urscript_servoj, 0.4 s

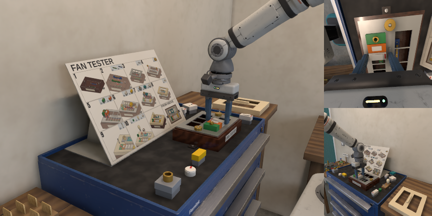R joints -2 5 121 0 54 -93, 455 16 70, 0 0 -100, 100 9 0, 54. Torso joints 476. Camera 48 828 389, 59 -75 -30, -78 -62 1
servoj([-0.0410, 0.0885, 2.1128, 0.0008, 0.9365, -1.6166])
rq_move(130)
set_torso([0.476])

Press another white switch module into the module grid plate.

servoj([-0.0398, 0.0809, 2.1051, 0.0008, 0.9519, -1.6175])
